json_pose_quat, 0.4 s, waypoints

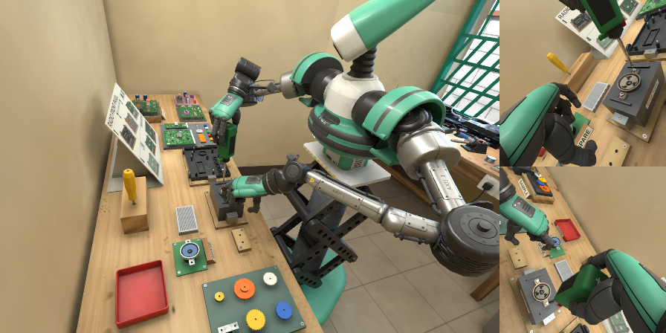R 425 -53 259, 0 3 -100, 82 57 2, 36, tips 16 19 124, 23 70 125, 7 70 125, -10 43 56, -22 42 51. L 426 111 132, 16 -12 -98, -80 57 -20, 40, tips 15 -9 116, 15 -84 116, 6 -44 74, -10 -40 66, -21 -39 60. Base. Camera 634 612 630, -34 -76 -55, -93 34 12
{"right": {"position": [0.425, -0.053, 0.259], "rotation": [0.008, -0.465, -0.885, -0.013], "gripper": 0.036, "thumb": [0.016, 0.019, 0.124], "index": [0.023, 0.070, 0.125], "middle": [0.007, 0.070, 0.125], "ring": [-0.010, 0.043, 0.056], "little": [-0.022, 0.042, 0.051]}, "left": {"position": [0.426, 0.111, 0.132], "rotation": [0.043, -0.457, 0.884, -0.092], "gripper": 0.040, "thumb": [0.015, -0.009, 0.116], "index": [0.015, -0.084, 0.116], "middle": [0.006, -0.044, 0.074], "ring": [-0.010, -0.040, 0.066], "little": [-0.021, -0.039, 0.060]}, "base": [0.000, 0.000, 0.000]}

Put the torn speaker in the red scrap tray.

{"right": {"position": [0.438, -0.113, 0.281], "rotation": [0.005, -0.465, -0.885, -0.007], "gripper": 0.021, "thumb": [0.018, 0.056, 0.112], "index": [0.022, 0.051, 0.119], "middle": [0.006, 0.053, 0.118], "ring": [-0.011, 0.042, 0.056]}, "left": {"position": [0.425, 0.096, 0.129], "rotation": [0.033, -0.500, 0.862, -0.076], "index": [0.015, -0.085, 0.116], "middle": [0.006, -0.044, 0.075], "ring": [-0.010, -0.040, 0.067], "little": [-0.020, -0.039, 0.059]}}
